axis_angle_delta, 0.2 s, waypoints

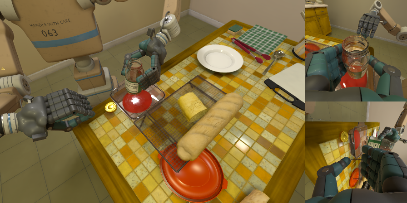R 564 57 144, -24 83 -51, -15 48 86, 34, tips 0 -32 180, 43 28 184, 14 28 184, -14 28 184, -43 28 184. L 477 285 174, 51 -77 -38, -79 -59 14, 67, tips 0 48 180, 43 -45 184, 14 -45 184, -14 -45 184, -43 -45 184. Camera 911 241 588, -56 14 -81, 30 95 -4

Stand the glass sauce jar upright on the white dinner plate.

right position: 0.0 0.0 -0.1; gripper: 3.4; thumb: 0.0 0.0 0.0; index: 0.0 0.1 0.0; middle: 0.0 0.0 0.0; ring: 0.0 0.0 0.0; little: 0.0 0.0 0.0
left position: 0.0 0.1 0.0; gripper: 5.2; thumb: 0.0 -1.9 -0.3; index: 0.0 0.9 -0.1; middle: 0.0 0.9 -0.1; ring: 0.0 0.9 -0.1; little: 0.0 0.9 -0.1
